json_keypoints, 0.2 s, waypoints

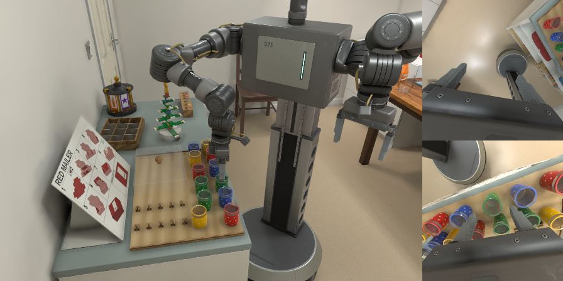R 428 -72 113, 0 -1 -100, 79 62 -1, 73. L 408 353 358, 0 0 -100, -19 -98 0, 110. Base. Camera 1195 443 801, -69 -50 -52, -58 81 -1
{"right": {"points": [428.0, -71.1, 233.1, 391.3, -100.7, 113.5, 463.9, -43.4, 112.8]}, "left": {"points": [408.6, 353.5, 477.9, 396.0, 289.3, 358.1, 420.7, 417.0, 357.7]}, "base": [0.0, 0.0, 0.000]}

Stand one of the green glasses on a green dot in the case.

{"right": {"points": [427.1, -71.7, 229.5, 391.5, -100.4, 109.4, 464.6, -43.7, 109.7]}, "left": {"points": [408.5, 351.6, 478.5, 395.9, 287.6, 358.7, 420.7, 415.2, 358.4]}}
